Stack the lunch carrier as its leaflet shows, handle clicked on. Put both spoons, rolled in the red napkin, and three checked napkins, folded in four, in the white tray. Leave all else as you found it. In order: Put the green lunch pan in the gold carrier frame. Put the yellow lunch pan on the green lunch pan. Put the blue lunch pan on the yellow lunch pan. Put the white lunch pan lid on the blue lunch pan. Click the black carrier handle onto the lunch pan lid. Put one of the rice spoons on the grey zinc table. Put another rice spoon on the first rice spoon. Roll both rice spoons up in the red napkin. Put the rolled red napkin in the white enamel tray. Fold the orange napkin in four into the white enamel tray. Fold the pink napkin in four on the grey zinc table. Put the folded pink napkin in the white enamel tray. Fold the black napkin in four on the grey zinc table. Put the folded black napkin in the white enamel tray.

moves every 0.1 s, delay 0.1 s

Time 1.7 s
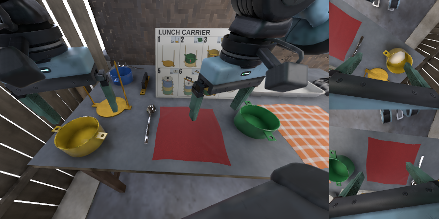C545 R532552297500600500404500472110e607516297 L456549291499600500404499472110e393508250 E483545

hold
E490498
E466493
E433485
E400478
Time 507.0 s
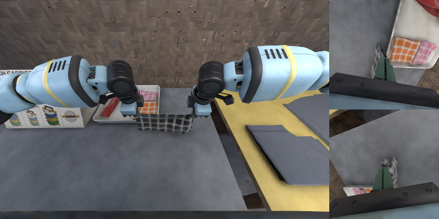C546 R534595331502597525499525403001e601523287 L470594331499597526501474597002e398540290 E500546

R500505492502499501500 L499506492502500499500
R500505492502500501500 L500506492502500499500
R501503495
L500501498
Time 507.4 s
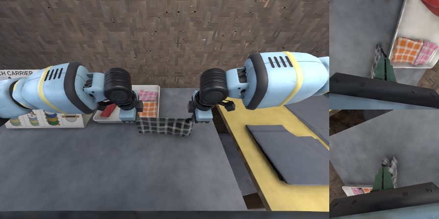C546 R534597327500596528499528404001e604524286 L470597327500596528500472596002e396542289 E500546

hold
hold
hold
R500500500
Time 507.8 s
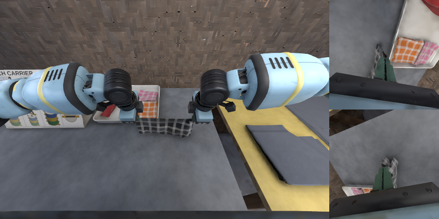C546 R534597327500596528499528404001e604524286 L470597327500596528500472596002e396542289 E500546

hold
B496500500
B484500500
B471500500
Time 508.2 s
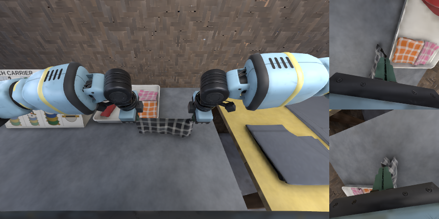C546 R534597327500596527499527404001e604524286 L470597327500596527500473596002e396542289 E500546

B465500500
B470500500
B485500500
hold
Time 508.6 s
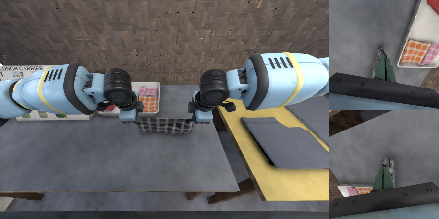C546 R534596328500596528499528404001e604524288 L470596328500596529500471596002e396542291 E500546

hold
hold
hold
hold
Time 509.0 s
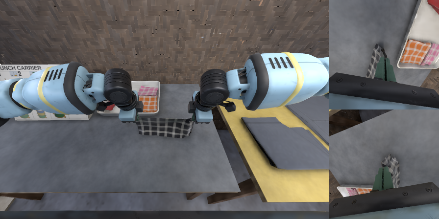C546 R534597327500596528499528404001e604524286 L470597327500596528500472596002e396542289 E500546

hold
hold
L500500500
hold
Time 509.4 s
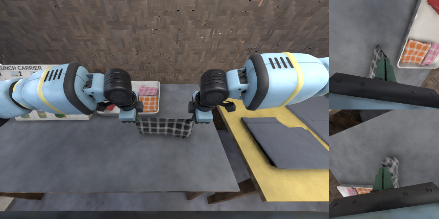C546 R534597327500596528499528404001e604524286 L470597327500596528500472596002e396542289 E500546

hold
hold
hold
hold
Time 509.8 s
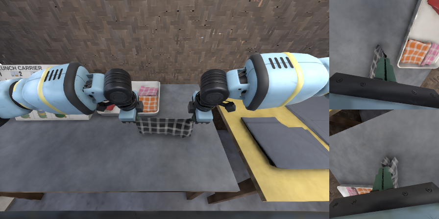C546 R534597327500596528499528404001e604524286 L470597327500596528500472596002e396542289 E500546

hold
hold
R500500500
hold
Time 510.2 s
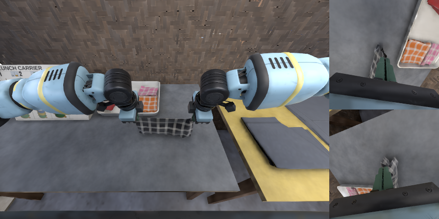C546 R534597327500596528499528404001e604524286 L470597327500596528500472596002e396542289 E500546

hold
hold
hold
hold
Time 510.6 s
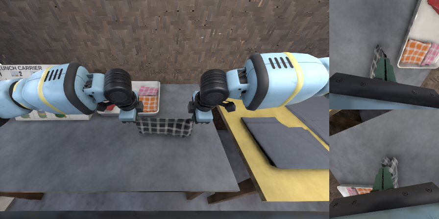C546 R534597327500596528499528404001e604524286 L470597327500596528500472596002e396542289 E500546

hold
hold
R500502497501500500500 L500502497501500500500
R500504493 L500504494502500500500
